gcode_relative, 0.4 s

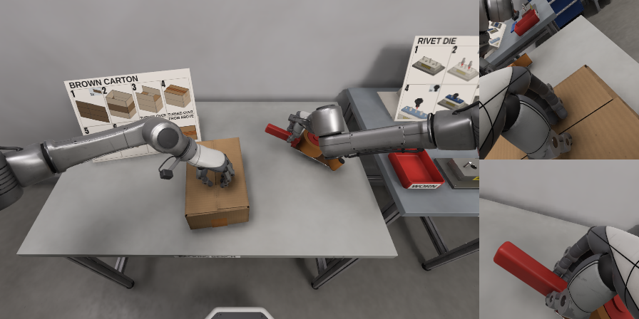R 734 -186 880, 7 31 -95, 98 -22 0, 16, tips 16 33 134, 23 65 135, 6 65 136, -12 65 131. L 518 71 899, 0 -1 -100, -10 99 -1, 21, tips 16 -34 133, 24 -70 134, 6 -71 134, -11 -74 131. Base. Head 0 52. Camera 131 -1 1508, 62 0 -79, 0 -100 0

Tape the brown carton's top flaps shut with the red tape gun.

T1 G91 G1 X-7.1 Y-33.9 Z44.7 A15.3 B-3.0 C-0.3 S0.7
T1 M100 (thumb) -0.6 0.2 1.1
T1 M100 (index) 0.0 -1.5 -0.2
T2 G91 G1 X0.0 Y-0.3 Z0.0 A0.0 B0.0 C0.0 S27.7
